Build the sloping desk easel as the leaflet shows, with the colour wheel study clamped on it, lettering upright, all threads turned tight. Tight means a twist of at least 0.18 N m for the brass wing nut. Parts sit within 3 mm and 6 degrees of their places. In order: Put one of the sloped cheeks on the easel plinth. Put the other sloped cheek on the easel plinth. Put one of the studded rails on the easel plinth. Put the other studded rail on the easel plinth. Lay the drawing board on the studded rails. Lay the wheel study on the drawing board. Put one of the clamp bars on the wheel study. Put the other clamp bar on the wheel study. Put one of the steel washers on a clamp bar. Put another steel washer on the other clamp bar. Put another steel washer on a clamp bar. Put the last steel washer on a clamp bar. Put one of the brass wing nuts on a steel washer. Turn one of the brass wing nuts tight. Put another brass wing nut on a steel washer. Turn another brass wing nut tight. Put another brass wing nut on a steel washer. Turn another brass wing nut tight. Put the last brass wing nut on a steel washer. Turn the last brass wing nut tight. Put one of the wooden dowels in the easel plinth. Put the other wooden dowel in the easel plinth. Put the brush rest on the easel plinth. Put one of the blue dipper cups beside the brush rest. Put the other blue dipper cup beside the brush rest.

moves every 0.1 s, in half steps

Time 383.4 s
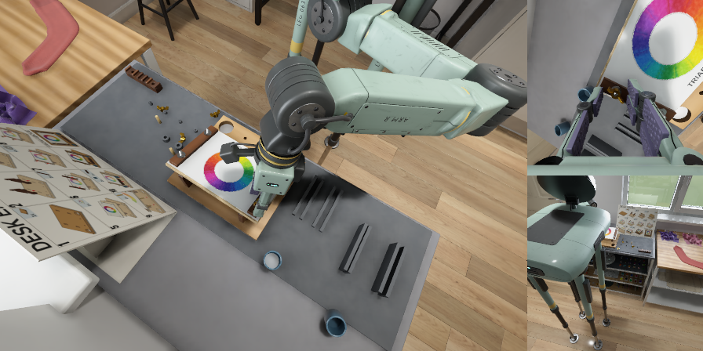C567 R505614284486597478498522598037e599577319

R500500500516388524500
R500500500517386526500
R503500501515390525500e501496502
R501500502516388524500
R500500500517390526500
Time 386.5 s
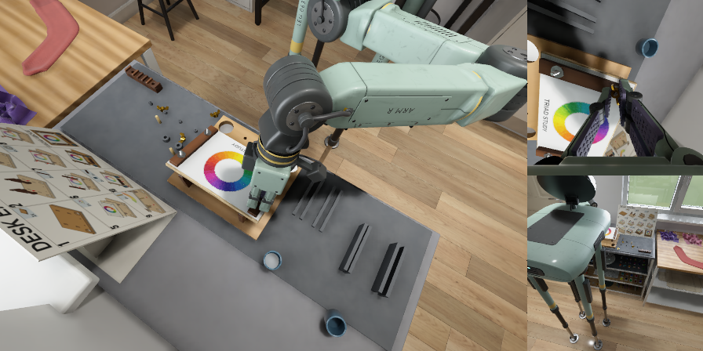C567 R505614284487597478470475408011e599570321

R500500500484612476500
R500500500484614476500
R502500499484614476500
R499498498484612476500e501520496
R499498498484612476500
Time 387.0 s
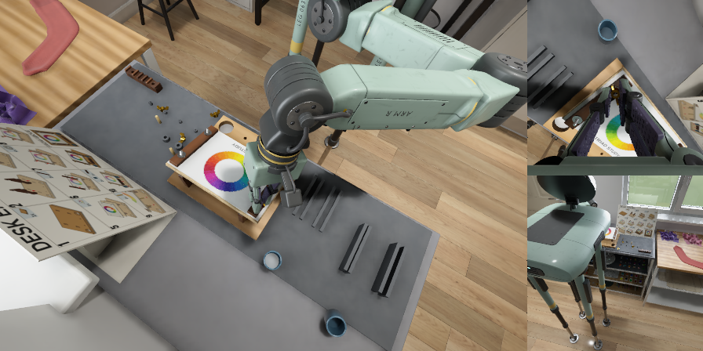C567 R505614284487597478403482482011e599573320

R499498498485612475500
R500498500485610475500
R500498500484612476500
R500500500484612476500
R500498500485612475500
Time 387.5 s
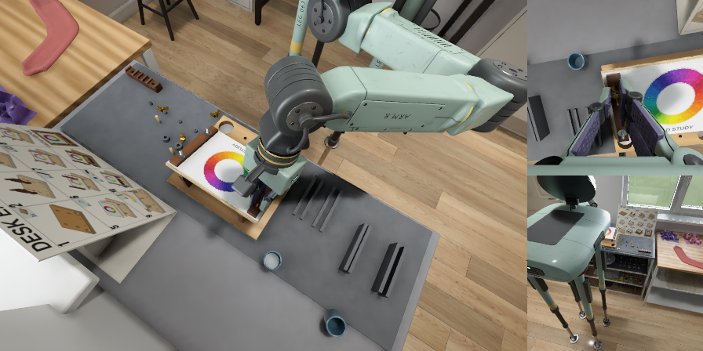C567 R505614284487597478432508573011e599575320

R500498500485614475500
R500498500485614475500
R498498501485612475500e499512496
R498498501485610475500
R498500501485610475500
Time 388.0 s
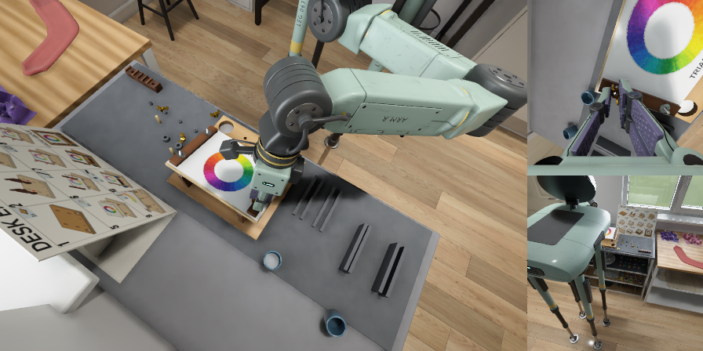C567 R505614284487597478528525593011e598577319

R501500502484610476500
R501498502484612476500
R498498501485612475500
R498498501485612473500
R499500503485610475500e497508497
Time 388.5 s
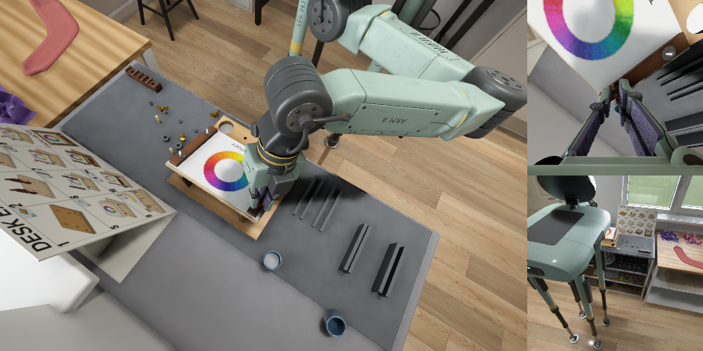C567 R505614284486597478596518519011e598578319

R501500502484612476500
R500500500484610476500
R500498500483610474500
R501498502483612474500
R501498502483612474500e497510497
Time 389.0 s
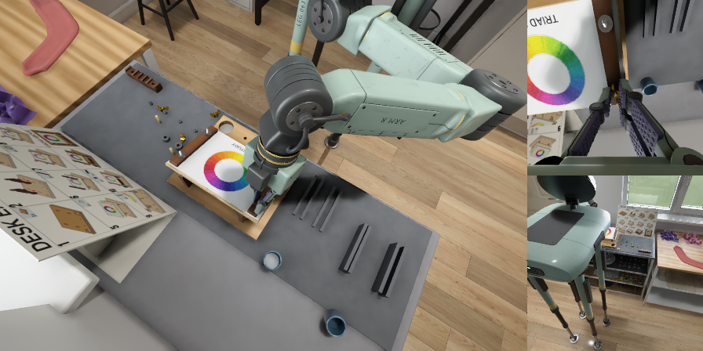C567 R505614284486597478569493428011e598580318

R500500500487588479500
R500500500494544489500
hold
hold
hold
R500498500500500500526
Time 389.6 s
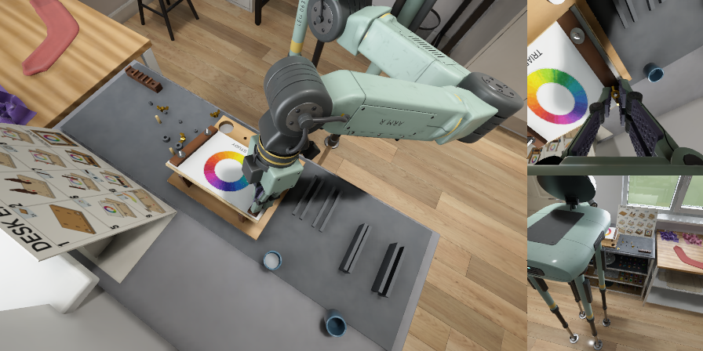C567 R505614284486597478544486411011e598581318

hold
hold
hold
hold
hold
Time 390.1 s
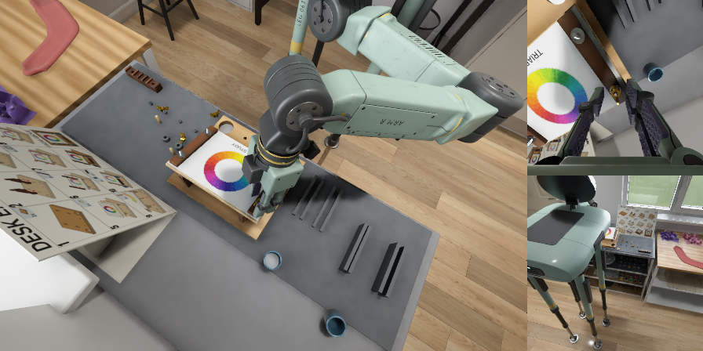C567 R505614284486597478544486411037e598581318

hold
hold
R500500500504476505500
R500500500509434516500
R500500500514402523500
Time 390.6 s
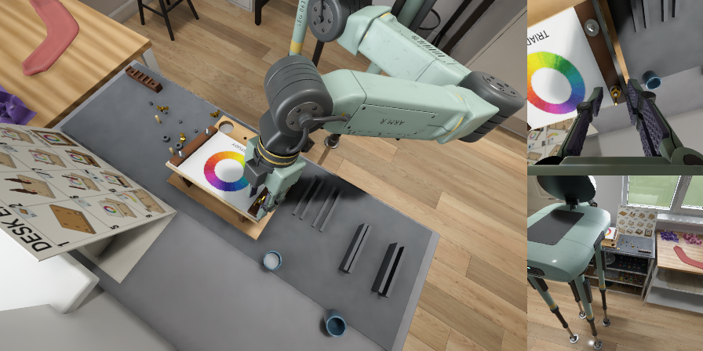C567 R505614284486597478569494428037e598581318

R500500500515392525500
R499500498516388524500
R499500498516390524500
R500500500516390524500
R500500500515388527500
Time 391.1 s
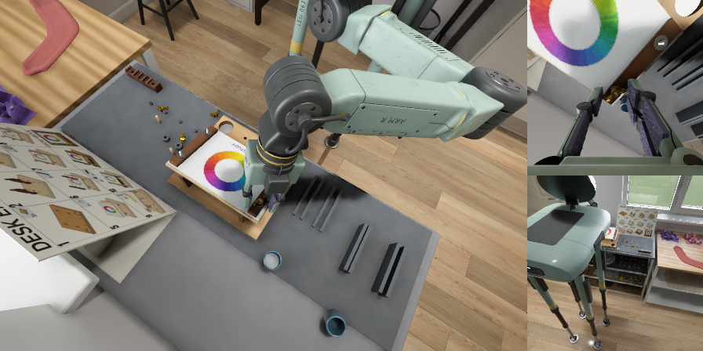C567 R505614284487597478596518521037e598579318

R500500500515390527500e505502503
R502500499515392525500
R502500499516392524500
R500500500516390524500
R500500500516390524500
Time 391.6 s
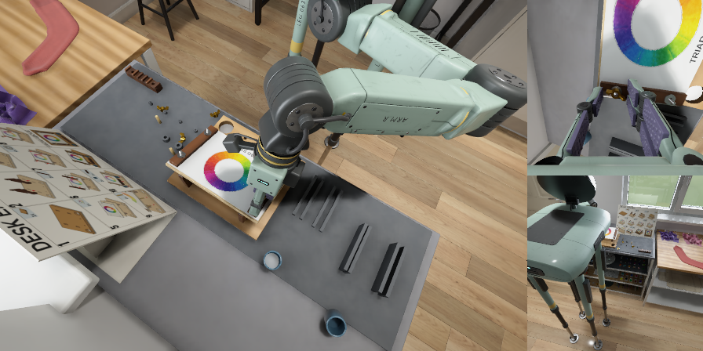C567 R505614284486597478528525593037e598577319

R500500500515388527500e503502501
R502500499515390527500
R502500499515388527500
R502500499516388524500
R501500502516388524500
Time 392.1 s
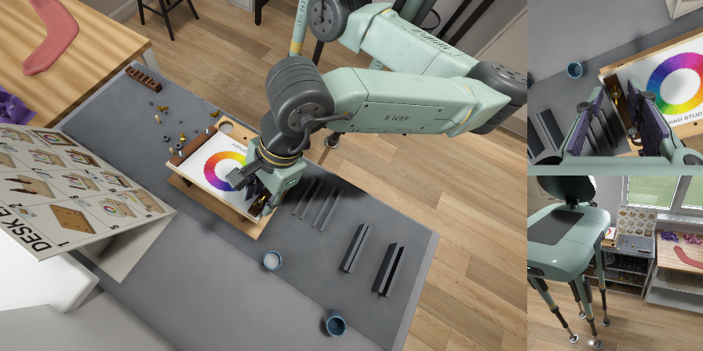C567 R505614284486597478432507573037e599576319

R501500502517388526500
R501500502515388527500
R500500500516388524500
R498500501516388524500
R498500501517388526500e498494501
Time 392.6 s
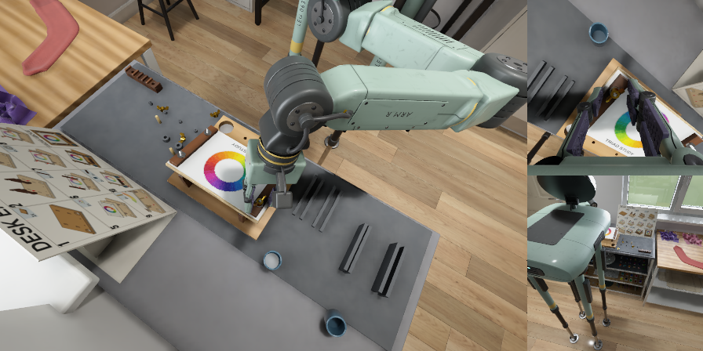C567 R505614284486597478404482480037e599573320

R501500502515392527500
R500500500515390525500
R500500500516390524500
R498500501516390524500
R500500500517388526500e501490504
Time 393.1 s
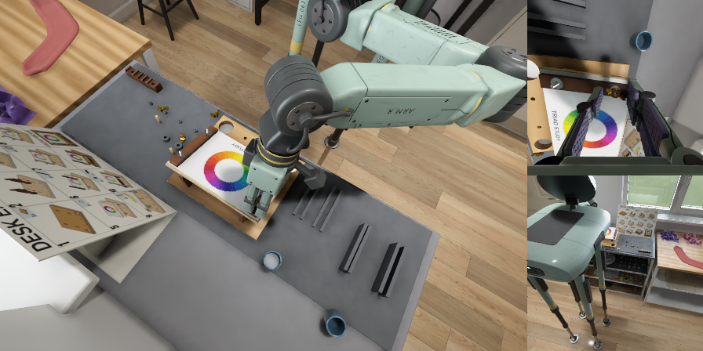C567 R505614284486597478470475408037e599570321

R500500500513414521500
R500500500506456511500
hold
hold
hold
R500500500500500500463
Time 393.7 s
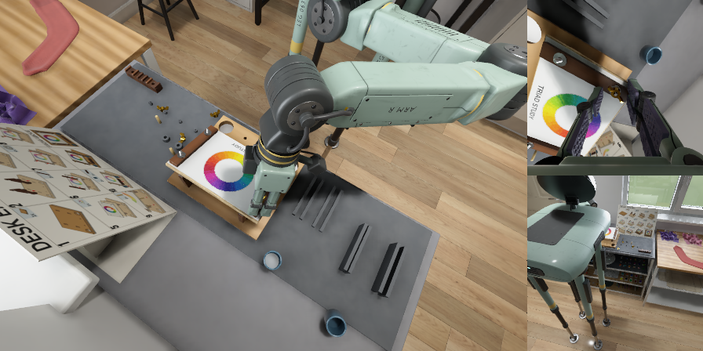C567 R505614284486596478500478403037e600569322

hold
hold
hold
hold
R500500500
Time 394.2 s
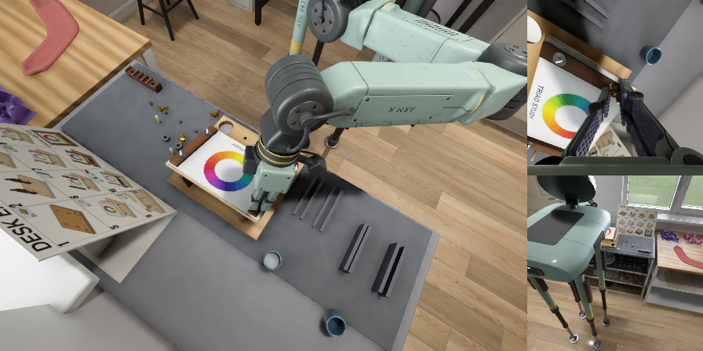C567 R505614284486596478500478403012e600569322

hold
hold
hold
hold
R500500500496524495500
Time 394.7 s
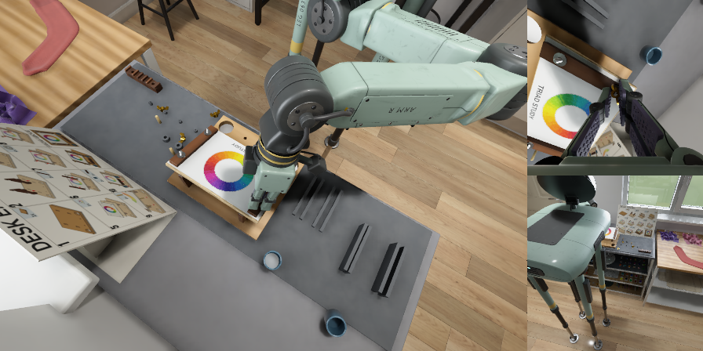C567 R505614284486597478499478403011e600569322

R500500500491568484500
R500500500486600477500e498516494
R500500500484608476500
R500500500484612476500
R500498500484614476500
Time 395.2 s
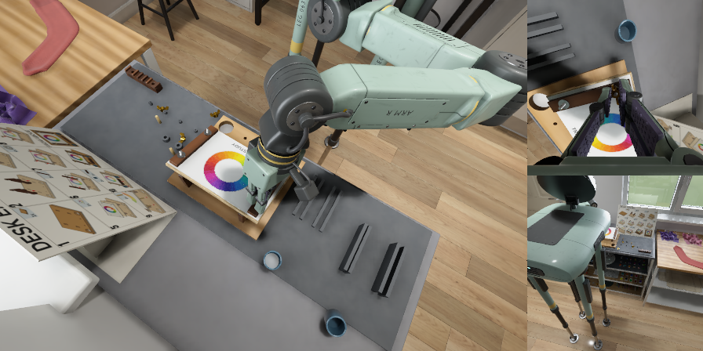C567 R505614284486597478420476445011e599572321

R499498498484612476500
R499498498484612476500
R500498500484612476500
R500498500484612476500e499516496
R500498500485612475500
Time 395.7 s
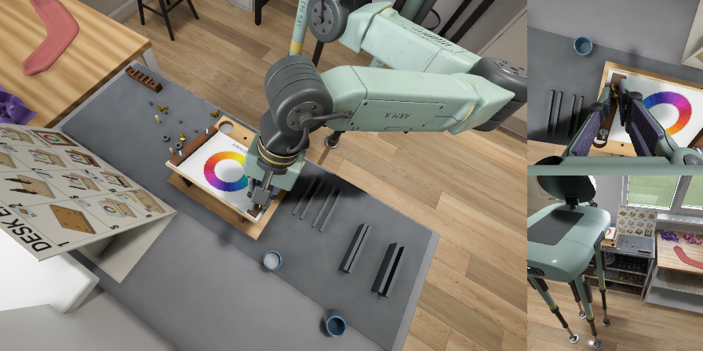C567 R505614284486597478409497542011e599575320

R500500500485610475500
R500500500485610475500
R500498500485610475500
R500498500485614475500
R500498500486610477500
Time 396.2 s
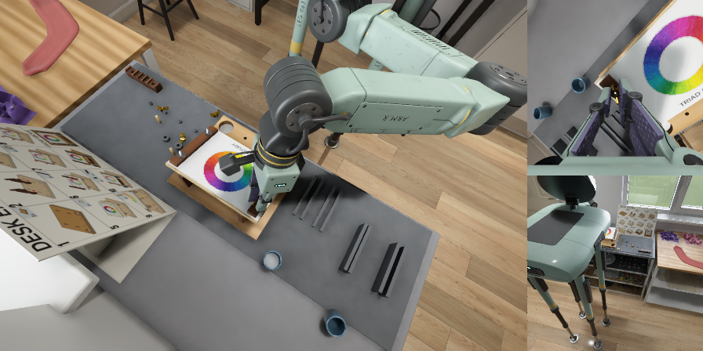C567 R505614284487597478488520597011e598576319

R498498501484612476500
R498498501484610476500
R498498501485612475500e499512496
R500500500485612475500
R501500502485612475500
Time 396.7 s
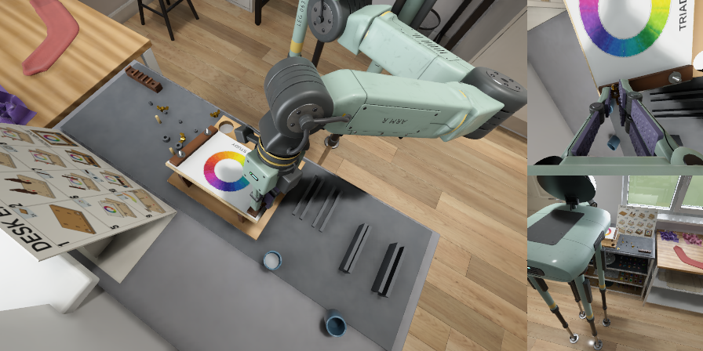C567 R505614284486597478578524557011e598579319

R499500503483612474500
R499498503483612474500
R499498503483612474500
R500500500485610473500
R500500500485610475500e497510497
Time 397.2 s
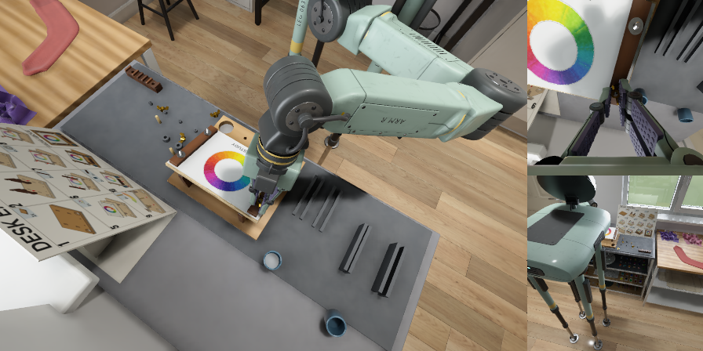C567 R505614284486597478592504460011e598579318

R501500502485610475500
R501498502484610476500
R501498502487586481500
R500498500492544490500
hold
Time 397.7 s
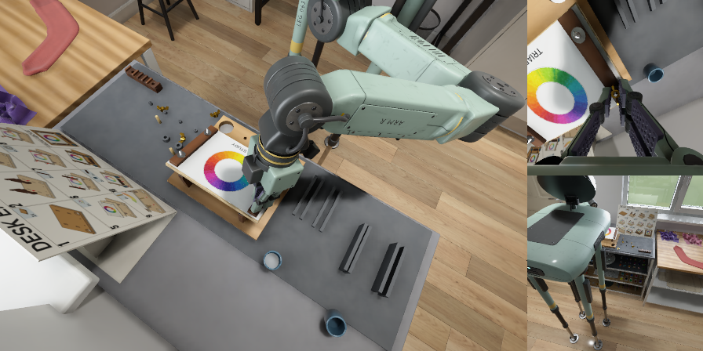C567 R505614284486597478545486412011e598581318

R500498500500502500500
hold
hold
R500498500500500500526
hold
hold
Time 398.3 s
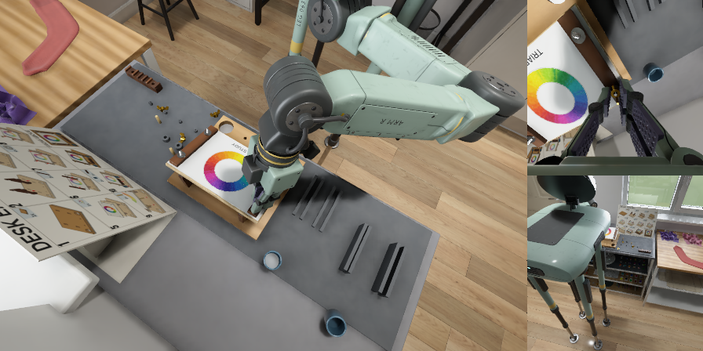C567 R505614284486597478544486411016e598581318

hold
hold
hold
hold
hold
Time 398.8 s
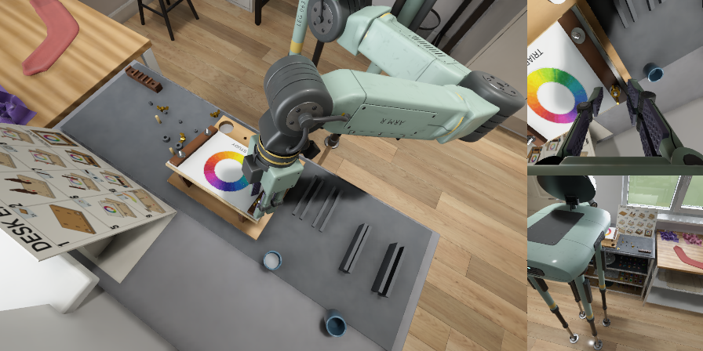C567 R505614284486597478544486411037e598581318

R500500500502478506500
R500500500509438514500
R500500500513408521500
R500500500514398523500
R500500500514398523500e500500500
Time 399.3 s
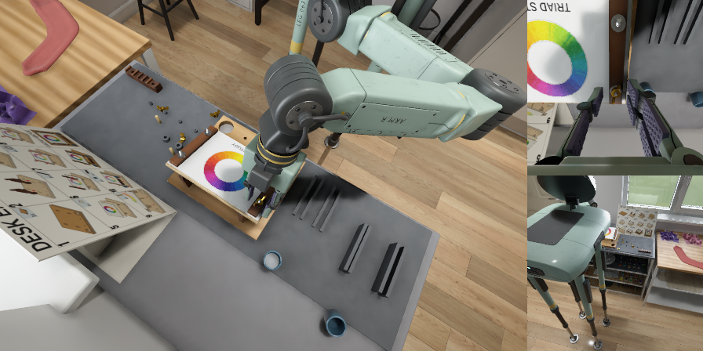C567 R505614284486597478590503457037e598579318

R499500498516396524500
R499500498516398524500
R500500500514398523500
R500500500514396523500
R500500500514398523500
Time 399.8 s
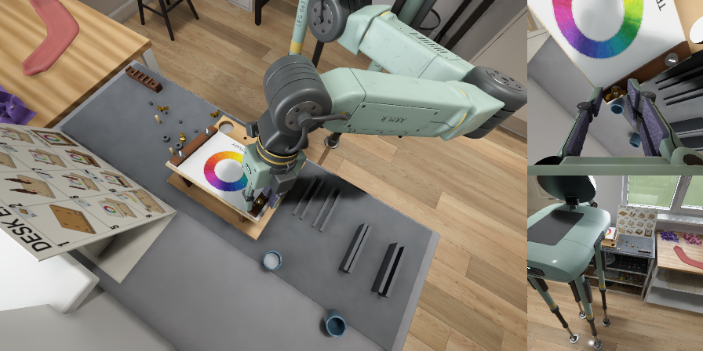C567 R505614284486597478585523548037e598578318

R502500499515398525500e503502501
R502500499515398525500
R502500499516398524500
R500502500516396524500
R500500500512418517500
